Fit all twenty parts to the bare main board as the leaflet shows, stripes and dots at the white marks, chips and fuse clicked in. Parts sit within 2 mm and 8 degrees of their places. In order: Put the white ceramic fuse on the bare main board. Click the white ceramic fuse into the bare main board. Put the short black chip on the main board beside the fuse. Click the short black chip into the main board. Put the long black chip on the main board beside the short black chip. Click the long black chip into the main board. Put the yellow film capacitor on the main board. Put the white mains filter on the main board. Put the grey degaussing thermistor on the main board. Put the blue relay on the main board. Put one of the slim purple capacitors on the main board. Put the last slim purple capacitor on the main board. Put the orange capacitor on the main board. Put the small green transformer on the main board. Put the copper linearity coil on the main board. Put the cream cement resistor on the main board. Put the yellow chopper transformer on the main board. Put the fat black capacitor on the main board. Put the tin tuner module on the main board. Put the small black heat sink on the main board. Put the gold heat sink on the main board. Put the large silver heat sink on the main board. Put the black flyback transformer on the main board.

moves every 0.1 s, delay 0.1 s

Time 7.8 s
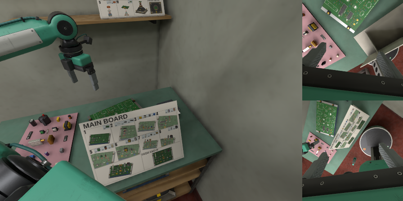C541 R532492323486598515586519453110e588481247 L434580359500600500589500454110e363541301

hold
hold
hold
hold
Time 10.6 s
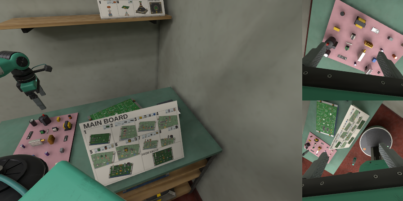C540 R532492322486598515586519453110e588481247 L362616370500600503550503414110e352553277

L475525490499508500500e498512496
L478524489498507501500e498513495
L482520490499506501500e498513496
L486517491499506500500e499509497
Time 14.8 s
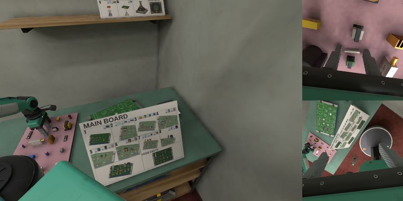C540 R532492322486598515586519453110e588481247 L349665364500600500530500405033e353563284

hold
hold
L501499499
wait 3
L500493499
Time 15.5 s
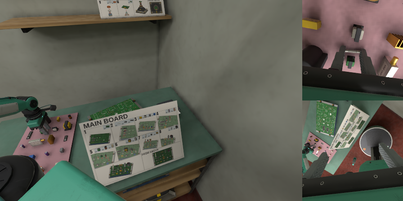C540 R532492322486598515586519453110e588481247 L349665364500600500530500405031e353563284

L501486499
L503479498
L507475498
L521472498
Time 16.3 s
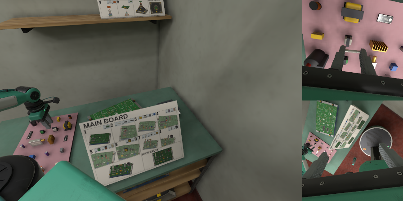C540 R532492322486598515586519453110e588481247 L365649363499600500517500401031e351561278

L561496496499531499500
L564499496499528500500
L565499496500526500500
L564499496500525499500
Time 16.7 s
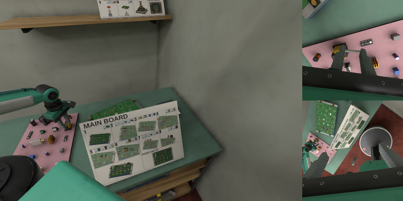C540 R532492323486598515586519453110e588481247 L394648362499600500469500405031e353562285

L564499496500526499500
L564499496500529500500
L562500496500531500500
L556500496500528499500
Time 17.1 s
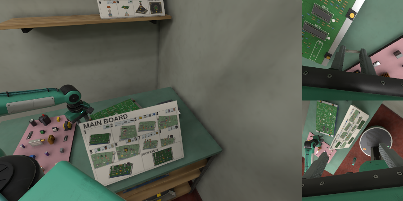C540 R532492322486598515586519453110e588481247 L420648361499600500433499426031e359564299

L547501496500523499500
L537501497500513500500
L529502498
L519504498
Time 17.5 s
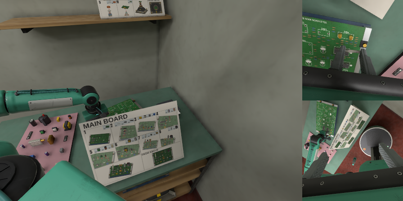C540 R532492322486598515586519453110e588481247 L435649360499600500419499442031e365567310

L510505498500500499500
L504503499
L501501499
hold
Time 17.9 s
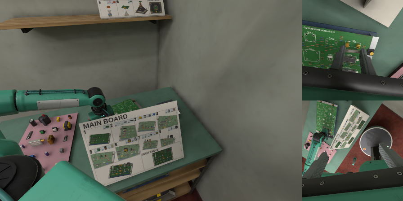C540 R532492322486598515586519453110e588481247 L439651360500600500419500442031e366567312

hold
L500503499
L499507499500499500500
L499509499
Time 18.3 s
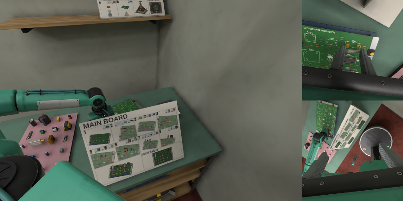C540 R532492322486598515586519453110e588481247 L439652360500600500419500441031e366568312

L499507499
L499505499
L500503499
L501503498
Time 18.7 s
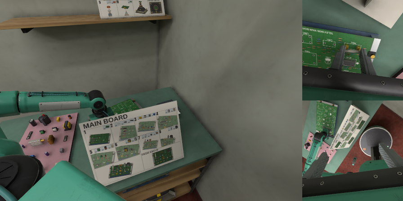C540 R532492322486598515586519453110e588481247 L438656360500600500419500441031e367568312

L501503498500499500500
L500503499
L500502499
L500502499
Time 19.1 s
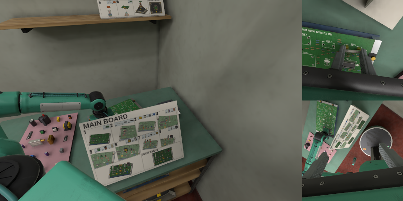C540 R532492322486598515586519453110e588481247 L438657360500600500420500440031e367569313

L500502499
hold
hold
hold
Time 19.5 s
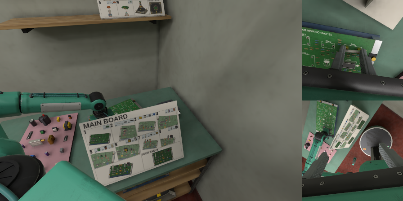C540 R532492322486598515586519453110e588481247 L438658361500600500420500440031e367569313

L500502498500500500510
hold
hold
hold
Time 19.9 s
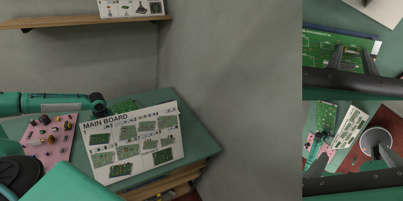C540 R532492322486598515586519453110e588481247 L438658360500600500420500440041e367569313

L501495499
L501492499
L500491499
L500494499
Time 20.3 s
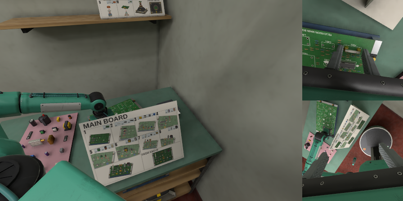C540 R532492322486598515586519453110e588481247 L438657360500600500420500440041e367568313

hold
hold
L501499499500500500460
hold
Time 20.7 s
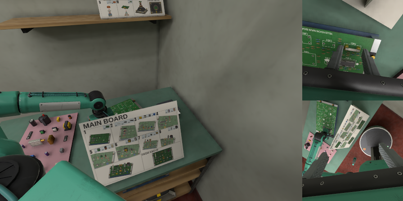C540 R532492322486598515586519453110e588481247 L438656360500600500420500440037e367568312

hold
hold
hold
L500502498
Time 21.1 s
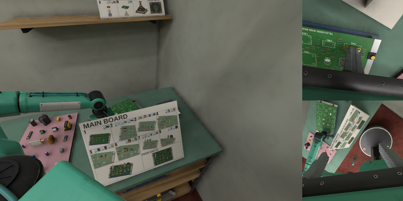C540 R532492322486598515586519453110e588481247 L438656360500600500420500440000e367568313

L500505498
L500507499
L500508499e503499506
L500508499
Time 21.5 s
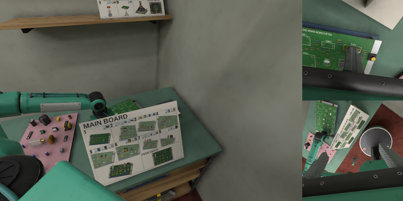C540 R532492322486598515586519453110e588481248 L438657361500600500420500440000e367568314

hold
L500508499500500500500
hold
hold
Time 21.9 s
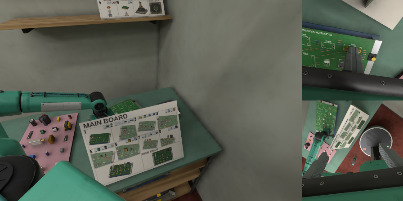C540 R532492323486598515586519453110e587481248 L438657361499600500420500440000e367568314

L500503499
L500498499
L500492499
L500486499
L500482498
